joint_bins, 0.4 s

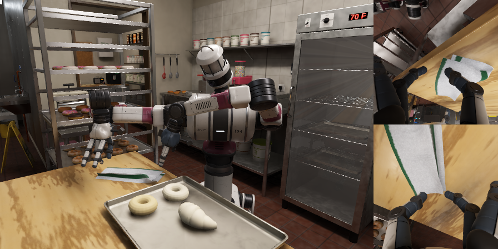R joints 105 85 116 114 -81 -111 37, 462 -455 983, 0 0 -100, 99 -11 0, 36, tips 0 -27 145, 23 102 129, 0 26 147, -23 102 129. L joints 136 -12 82 98 114 55 105, 368 -240 946, -6 -32 -94, 100 0 -6, 36, tips 0 28 145, 23 -103 129, 0 -26 146, -23 -101 131. Torso joints 113. Camera 1336 -10 1350, -96 -13 -24, -13 99 0

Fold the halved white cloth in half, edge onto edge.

128 128 128 128 128 128 128 72 128 128 128 128 128 128 128 128 128 128 128 128 124 126 122 132 123 120 133 72 128 128 128 128 128 128 128 128 128 128 128 128 128
